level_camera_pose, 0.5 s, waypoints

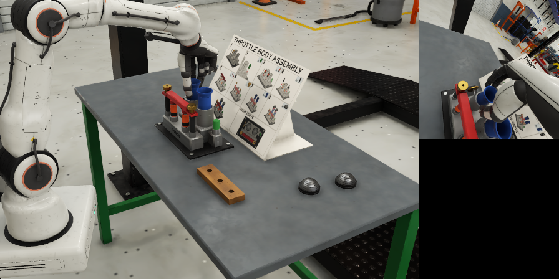R -58 607 1482, 1 100 4, 25 -4 97, 59, tips 21 26 176, 34 106 178, 9 107 178, -14 58 91, -30 56 82. Base. Camera 764, 0 48 88, 100 0 0
R486652621501600504525496597059t500500500i500500500m500500500r500500500l500500500 B500500500

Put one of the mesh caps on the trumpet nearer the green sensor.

R486648621501600504525496597070t500495500i500506500m500506500r500499502l500500502
